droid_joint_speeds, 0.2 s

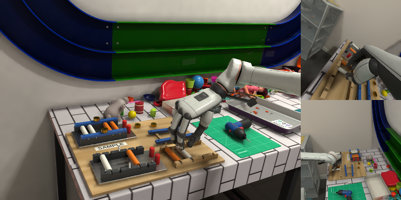R joints 13 2 97 17 97 -131, 546 68 65, 12 14 -98, 18 97 16, 20, tips 21 46 177, 34 87 179, 9 87 178, -14 57 94, -30 56 84. Torso joints 135. Camera -23 685 539, 73 -58 -37, -60 -80 7

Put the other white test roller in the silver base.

[-0.01, 0.02, 0.15, 0.09, -0.16, -0.06, 0.86, 0.000, 0.000, 0.000, 0.000, 0.000, 0.000, 0.000, 0.000, 0.000, 0.000, 0.000, 0.000, 0.000, 0.000, 0.000, 0.001]
